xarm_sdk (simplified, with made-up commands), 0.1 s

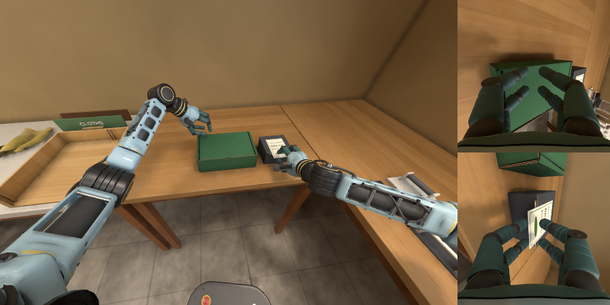R 568 -180 88, 84 18 -50, 49 10 86, 16, tips 19 -16 131, 19 16 131, -19 17 131, -19 -16 131. L 672 148 129, 32 -52 -79, 17 -79 59, 14, tips 18 15 131, 19 -15 131, -19 -15 131, -19 15 131. Base. Head 4 45. Camera 135 6 527, 70 6 -71, 8 -100 0
right.set_servo_cartesian([568.2, -179.9, 88.1, 120.2, -0.1, 102.1])
right.set_gripper_position(123)
right.move_thumb(18.6, -16.0, 131.0)
right.move_index(18.6, 16.4, 130.8)
right.move_middle(-18.6, 16.5, 130.6)
right.move_ring(-18.6, -16.2, 130.7)
left.set_servo_cartesian([672.2, 148.5, 128.9, 143.4, -9.6, 19.0])
left.set_gripper_position(108)
left.move_thumb(18.5, 15.0, 130.8)
left.move_index(18.6, -15.3, 130.8)
left.move_middle(-18.6, -15.0, 131.4)
left.move_ring(-18.6, 14.9, 131.3)
base.move(0.0, 0.0, 0.0)
head.move(4.5, 44.9)

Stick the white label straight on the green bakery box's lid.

right.set_servo_cartesian([579.0, -177.4, 81.4, 120.1, -0.1, 102.1])
right.set_gripper_position(67)
right.move_thumb(18.6, -11.0, 131.0)
right.move_index(18.6, 12.4, 130.8)
right.move_middle(-18.6, 12.5, 130.6)
right.move_ring(-18.6, -12.2, 130.7)
left.set_servo_cartesian([672.0, 148.4, 128.9, 143.4, -9.5, 19.0])
left.move_thumb(18.5, 15.4, 130.8)
left.move_index(18.6, -15.9, 131.5)
left.move_middle(-18.6, -14.9, 131.4)
left.move_ring(-18.6, 14.5, 131.2)
base.move(0.1, -0.1, 0.0)
